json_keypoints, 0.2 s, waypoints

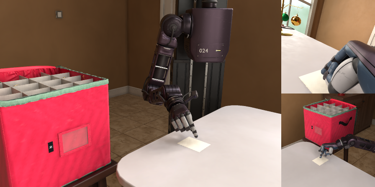R 489 -137 780, 53 40 -75, 85 -25 47, 0, tips 18 37 68, 15 41 105, 5 37 63, -8 34 55, -18 33 50. Camera 1183 -312 1110, -96 1 -28, 1 100 0
{"arm": {"points": [424.9, -184.7, 869.6, 480.1, -134.7, 775.0, 497.1, -139.8, 784.4], "thumb": [17.9, 36.9, 67.9], "index": [14.7, 40.5, 104.8], "middle": [5.2, 36.5, 62.7], "ring": [-8.1, 33.7, 55.4], "little": [-18.3, 32.8, 50.0]}}

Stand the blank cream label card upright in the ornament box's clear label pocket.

{"arm": {"points": [427.8, -185.4, 864.6, 483.1, -135.6, 769.9, 500.1, -140.7, 779.2], "thumb": [18.1, 37.1, 67.7], "index": [14.7, 40.4, 104.8], "middle": [5.0, 36.6, 63.4], "ring": [-8.2, 33.6, 56.0], "little": [-18.2, 32.6, 50.7]}}
